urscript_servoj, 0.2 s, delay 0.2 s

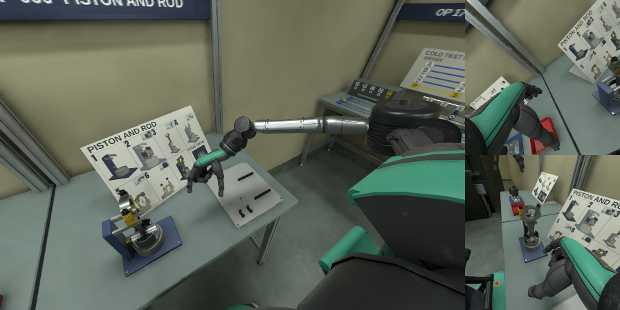R joints 83 68 -98 104 129 -50 -25, 399 -160 166, -41 34 -84, 64 77 0, 54, tips 15 0 125, 15 94 125, 7 43 74, -10 40 66, -22 39 59. L joints 55 85 -38 135 71 -78 50, 401 270 312, 0 0 -100, -100 0 0, 96, tips 15 12 123, 21 -106 124, 4 -106 125, -13 -107 122, -28 -104 102. Torso joints 345. Base. Camera 89 -47 582, 63 -42 -65, -54 -84 2
servoj([1.4491, 1.1920, -1.7136, 1.8197, 2.2537, -0.8649, -0.4438]) # right
rq_move(111) # right
set_thumb([0.015, 0.000, 0.125]) # right
set_index([0.015, 0.094, 0.125]) # right
set_middle([0.007, 0.043, 0.074]) # right
set_ring([-0.010, 0.040, 0.066]) # right
set_little([-0.022, 0.039, 0.059]) # right
servoj([0.9558, 1.4868, -0.6575, 2.3640, 1.2351, -1.3658, 0.8674]) # left
rq_move(0) # left
set_thumb([0.015, 0.012, 0.123]) # left
set_index([0.021, -0.106, 0.124]) # left
set_middle([0.004, -0.106, 0.125]) # left
set_ring([-0.013, -0.107, 0.122]) # left
set_little([-0.028, -0.104, 0.102]) # left
set_torso([0.345])
set_base([0.000, 0.000, 0.0000])

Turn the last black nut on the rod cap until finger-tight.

servoj([1.4359, 1.1935, -1.7129, 1.8034, 2.2674, -0.8711, -0.4520]) # right
set_little([-0.021, 0.039, 0.059]) # right
servoj([0.9561, 1.4855, -0.6577, 2.3642, 1.2343, -1.3673, 0.8677]) # left
